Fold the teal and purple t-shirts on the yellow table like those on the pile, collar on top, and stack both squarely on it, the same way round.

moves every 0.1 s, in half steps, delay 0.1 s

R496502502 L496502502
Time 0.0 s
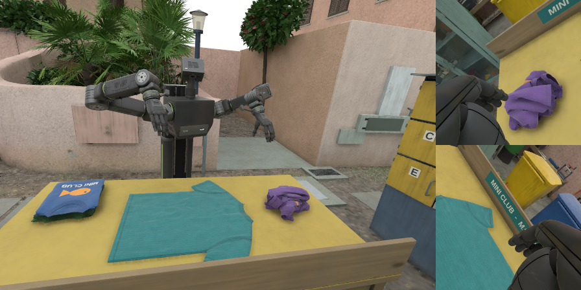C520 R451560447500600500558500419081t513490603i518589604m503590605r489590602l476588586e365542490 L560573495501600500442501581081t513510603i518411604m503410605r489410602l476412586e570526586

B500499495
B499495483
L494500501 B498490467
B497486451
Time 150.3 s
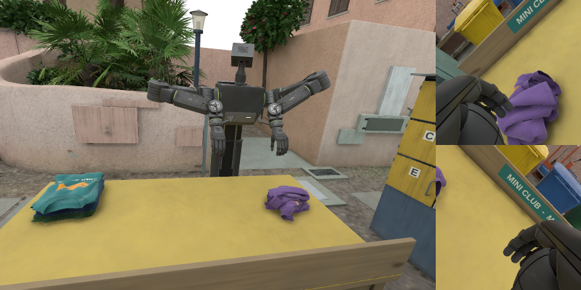C520 R510588472499600500523501403049t512508604i518570605m503570605r489570603l477572591e432529510 L578588488500600500477500597049t513492604i518430605m504430605r489430602l476428592e633504535

R521504499500498500500t500504500i500496500m500496500r500496500l500495500 L517504498500502500500t500496500i500504500m500504500r500504500l500503500e524518509
R545512496500496500500i500498500m500499500 L536508494500506500500t500495500i500503500m500501500l500505500e546538520
R572520492500494500500t501514498i500493499m500496499 L560514487500508500500t501485499i500507500m500503500e570558535
R590524489500492500500t500501500i500499500m500499500l500499500 L576518483500510500500t500499500i500500501m500500501e583572548
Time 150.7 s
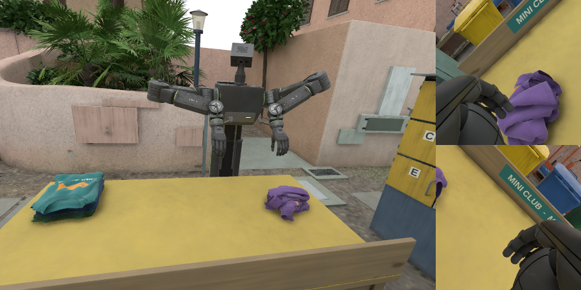C520 R512588471499600500524501403045t512511605i518568605m503568606r490567603l477568592e434529508 L580588487500600500478500598044t513489604i518433605m504432605r489433602l477431592e636506536

R602528486498490499500t501511498i500493499m500495499 L588522482500512500500t500490499i500506500m500505500e582572558
R609530484498488499500t500496500i500501500m500499500 L593522481500514500500t499505500i500499500m500502500e577568567
R614532485498488499500t500497500 L597522479498514499500e568560569
R615532483498488499500 L597522479498514499500m500499500
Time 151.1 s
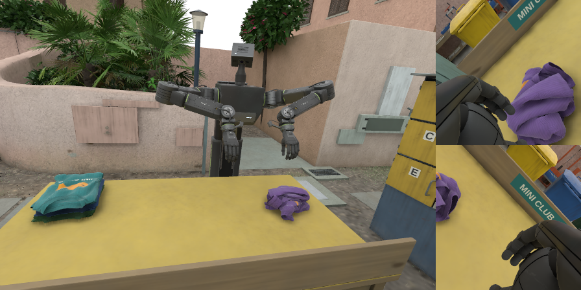C520 R527593469499600501529501404032t513519603i518563605m503565605r490566603l477567591e447530498 L592591484500600501484499599032t513481604i518437605m504435605r489434602l477433592e648517544

R612532484498488499500t500497501 L595522480497514500500
R606530484498490499500 L589522480500512500500e536542551
R594528487498490499500 L579518483500510500500
R579522490 L565514487500508500500
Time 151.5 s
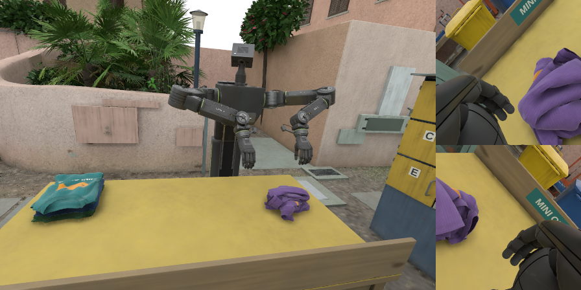C520 R547599466499600500535501406040t513513604i518565605m503566605r490566603l477567591e467533490 L609596480500600500493500600040t512487604i518435605m504435605r489434602l476433592e657526556

R552514494500494497500 L543510492498506499500
hold
R507502501 L506500499
hold
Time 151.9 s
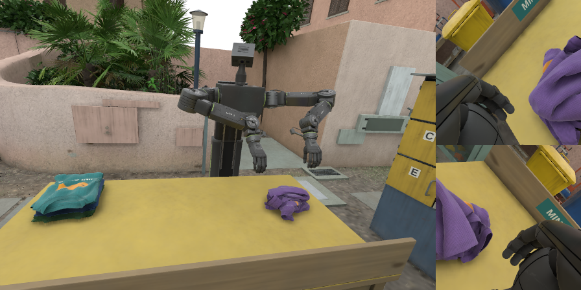C520 R555601464500600500538500407040t513513605i518565605m503566605r490566603l477567591e473535488 L616597479500600500496500600040t512487604i518435605m504435605r489434602l476433592e659527558

hold
hold
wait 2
R496498502 L496498502
R494496501 L493496502
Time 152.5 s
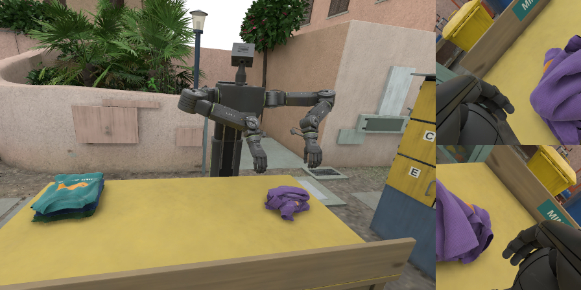C520 R555601464500600500538500407040t513513605i518565605m503566605r490566603l477567591e473535488 L616597479500600500496500600040t512487604i518435605m504435605r489434602l476433592e659527559

R493496502 L490494502
hold
R496498502
hold
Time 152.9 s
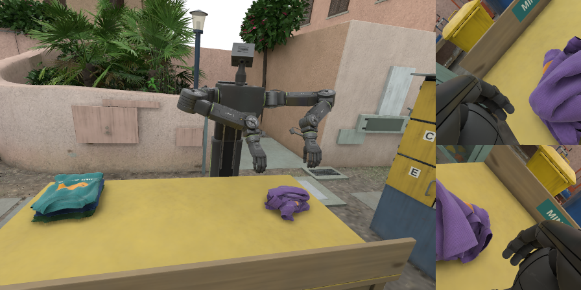C520 R555601464500600500538500407040t513513605i518565605m503566605r490566603l477567591e472535489 L615597479500600500496500600040t512487604i518435605m504435605r489434602l476433592e659527558

hold
R504498493500506500500t500503500i500498500m500498500r500497500l500497500
R510498485500512500500t500505500i500495500m500495500r500495500l500495500e524498496
R516500477500518500500e535498495
R520500473499520502500t500508499m500499500
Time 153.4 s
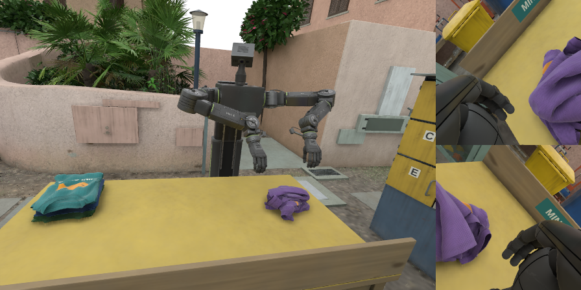C520 R555601463500600500536500407036t513515605i518564605m503564605r490564603l477565591e473535488 L615597479500600500496500600040t512487604i518435605m504435605r489434602l476433592e659527558

R522502467499524502500t500501500m500499500
R524502465498526499500t500507499i500497500m500498500
R525504464498530499500t500498500i500500501m500499500
R525506464498532499500e559502497
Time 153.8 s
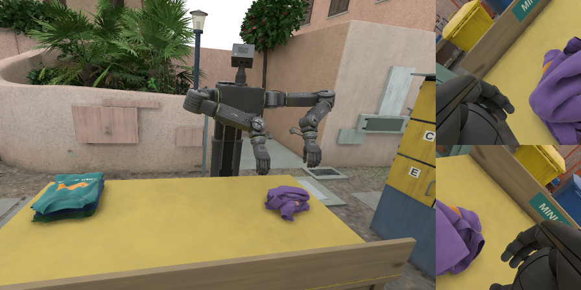C520 R559601458500600500524500403028t513520604i518560605m503561605r490561603l477563591e480536488 L615597479500600500496500600040t512487604i518435605m504435605r489434602l476433592e659528558

R525506464500532500500i500501500e567490501
R525508464500534500500e573478503
R524510465499534502500e573486506
R522508467497534500500e569492508
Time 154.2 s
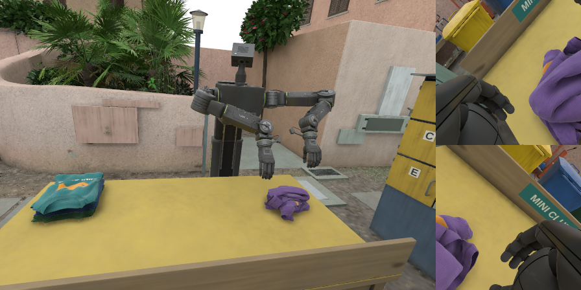C520 R564603451500600501505501400029t513519604i518560605m503561605r490561603l477563591e492534488 L615597479500600500496500600040t512487604i518435605m504435605r489434602l476433592e659527558

R520512470497534500500
R517516473498532499500
R516524477498532499500
R514530480498530499500
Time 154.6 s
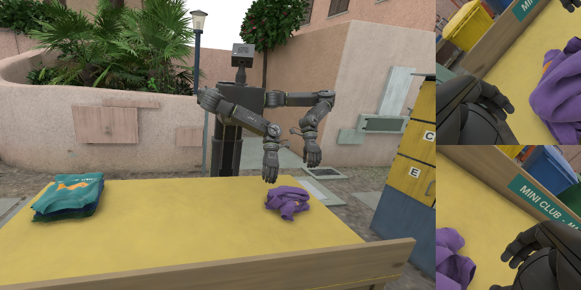C520 R567605447500600500488500401029t513519604i518560605m503561605r490561603l477563591e500535489 L615597479500600500496500600040t512487604i518435605m504435605r489434602l476433592e659527558

R513538485499528502500
R511540486499526502500
R509542489500522500500e541552516
R505536491498520499500e535552514
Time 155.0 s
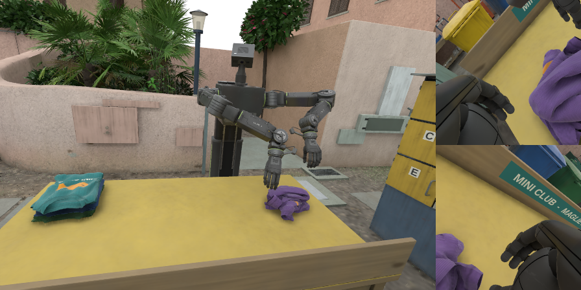C520 R569610444499600500473500404029t513518604i518560605m503561605r490561603l477563591e508540490 L615597479500600500496500600040t512487604i518435605m504435605r489434602l476433592e659527558

R502526494
hold
hold
hold
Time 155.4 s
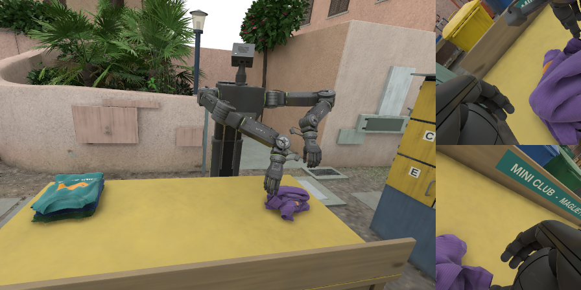C520 R570615442500600500464500407029t513518604i518560605m503561605r490561603l477563591e511547492 L615597479500600500496500600040t512487604i518435605m504435605r489434602l476433592e659527558

R497498503500500500500
hold
R497500503
R499508502
R499516502
R499526502e504534508
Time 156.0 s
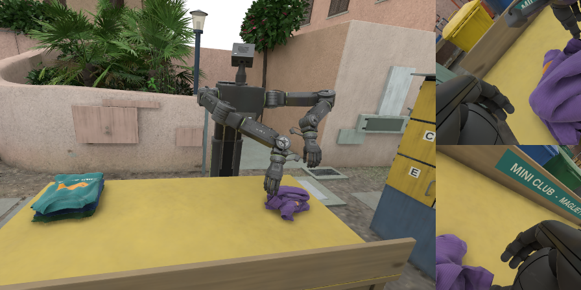C520 R570616442500600500464500407029t513518604i518560605m503561605r490561603l477563591e512548492 L615597479500600500496500600040t512487604i518435605m504435605r489434602l476433592e659527558

R499532502e501546511
R497538500e503552513
R496540502e504550514
R496536502e507544514
